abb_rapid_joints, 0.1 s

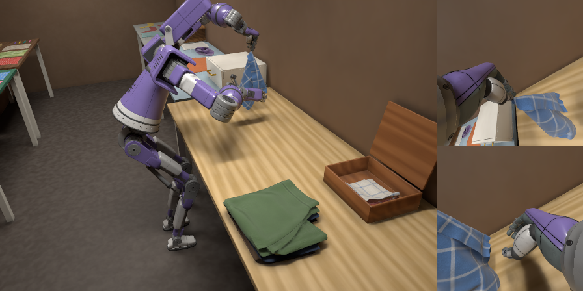R joints 82 62 -78 134 -2 -56 149, 511 -96 147, 46 74 -50, 85 -52 0, 32, tips 15 23 124, 21 71 125, 4 70 125, -13 71 121. L joints 155 13 -99 96 78 -102 84, 529 21 368, 9 30 -95, -97 -21 -15, 0, tips 12 -47 123, 21 -51 126, 3 -50 125, -13 -46 122. Torso joints 382. Base. Camera -161 -1705 820, 23 84 -49, 95 -29 -5
T_ROB_R: MoveAbsJ [81.9,62.1,-78.3,134.3,-2.2,-55.6,148.9], vmax, fine, tool0;
T_ROB_R: g_MoveTo 32.2;
T_ROB_R: Set_thumb [14.6,23.2,124.0];
T_ROB_R: Set_index [21.0,70.6,125.3];
T_ROB_R: Set_middle [4.1,70.3,125.0];
T_ROB_R: Set_ring [-13.0,71.1,121.4];
T_ROB_L: MoveAbsJ [155.2,13.0,-98.5,96.0,78.0,-101.7,83.6], vmax, fine, tool0;
T_ROB_L: g_MoveTo 0.0;
T_ROB_L: Set_thumb [12.1,-47.4,122.8];
T_ROB_L: Set_index [21.1,-51.0,125.8];
T_ROB_L: Set_middle [3.3,-49.5,125.4];
T_ROB_L: Set_ring [-12.8,-46.4,121.7];
Set_torso [382.4];
Set_base [0.0,0.0,0.0];

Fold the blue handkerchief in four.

T_ROB_R: MoveAbsJ [81.9,62.1,-78.3,134.2,-2.1,-55.6,148.8], vmax, fine, tool0;
T_ROB_R: Set_thumb [14.7,23.2,124.0];
T_ROB_L: Set_thumb [19.6,-75.0,107.1];
T_ROB_L: Set_index [19.0,-29.7,116.0];
T_ROB_L: Set_middle [4.8,-40.3,120.2];
T_ROB_L: Set_ring [-12.8,-47.1,121.6];
Set_base [0.0,-0.1,0.0];
